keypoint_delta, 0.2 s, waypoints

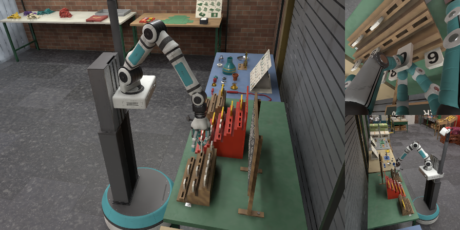R 117 952 1210, 4 97 -24, 97 -10 -23, 5, tips 0 -10 146, 95 -31 143, 6 8 147, -6 9 146, -94 -30 143. Base. Camera 1144, -2 54 84, 100 5 0

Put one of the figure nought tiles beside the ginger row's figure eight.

R527466529503500500493502502t500514492i498501500m492490492r508490492l505501502 B500500500
